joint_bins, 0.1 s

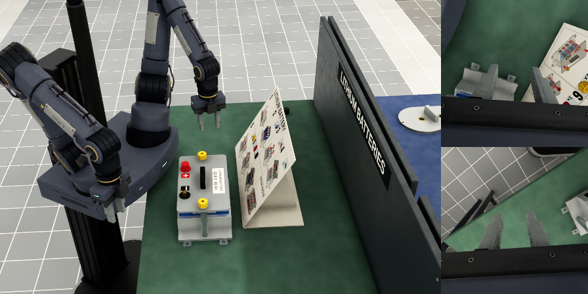R joints 23 -6 7 118 -21 64 -10, 304 -340 1095, 0 0 -100, -4 100 0, 33. L joints -58 0 -52 137 -27 49 -19, 274 218 1023, 0 -1 -100, 69 72 0, 46. Torso joints 583. Base. Camera 1061 -1100 2071, -40 70 -60, 88 47 -3

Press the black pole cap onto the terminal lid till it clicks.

128 128 128 128 128 128 128 77 139 124 118 126 123 126 111 107 128 128 128 128
